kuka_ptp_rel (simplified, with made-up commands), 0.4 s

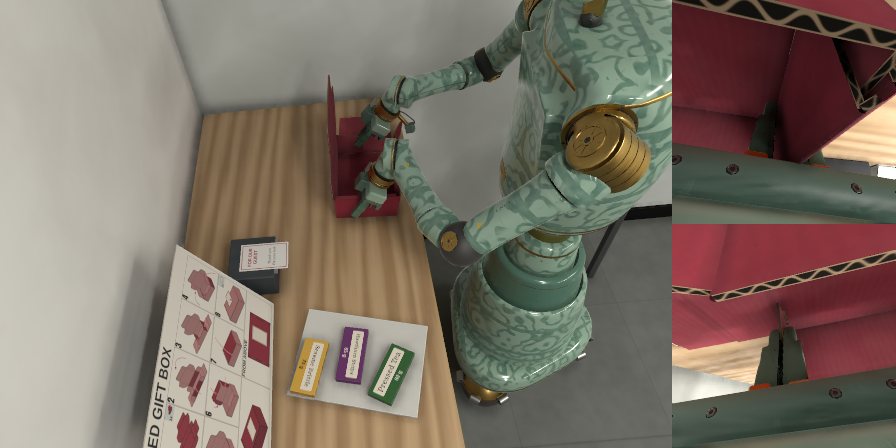R joints 19 31 -31 109 39 -87 61, 504 -225 46, 59 1 -81, -4 100 -1, 2. L joints 47 8 -70 86 45 -103 101, 503 11 27, 50 6 -87, -4 100 5, 16. Torso joints 358. Base. Camera 414 914 1099, 10 -62 -78, -99 -6 -8

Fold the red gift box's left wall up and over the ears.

R: PTP_REL {A1 0.00, A2 -0.04, A3 -0.02, A4 0.08, A5 -0.03, A6 -0.12, A7 0.07}
R: GRIP(0.0)
L: PTP_REL {A1 -0.16, A2 -0.05, A3 -0.22, A4 -0.36, A5 -0.19, A6 -0.75, A7 -0.08}
L: GRIP(21.3)
